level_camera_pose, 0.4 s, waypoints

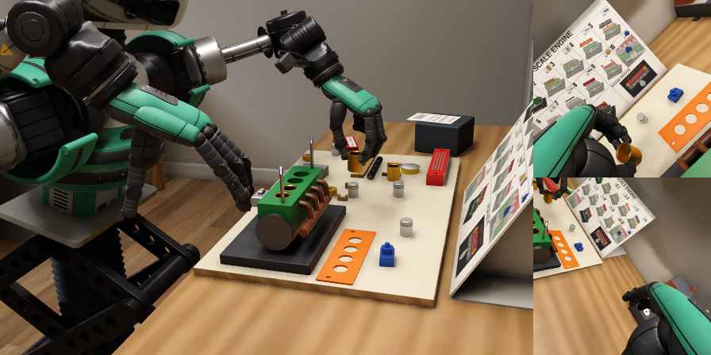R -99 229 583, 1 100 0, 99 -1 16, 96, tips 15 -12 123, 21 106 124, 4 106 125, -13 107 122, -28 104 102. L 138 316 985, -1 100 0, -86 -1 51, 20, tips 15 -29 124, 24 -64 125, 6 -63 125, -10 -41 58, -21 -40 53. Base. Camera 1256, -2 34 94, 100 6 0
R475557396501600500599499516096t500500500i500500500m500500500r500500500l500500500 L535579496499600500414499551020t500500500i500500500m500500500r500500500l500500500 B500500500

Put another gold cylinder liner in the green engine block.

L516568488499600501414499551004t500486496i499506498m500508497r499499499l500499498
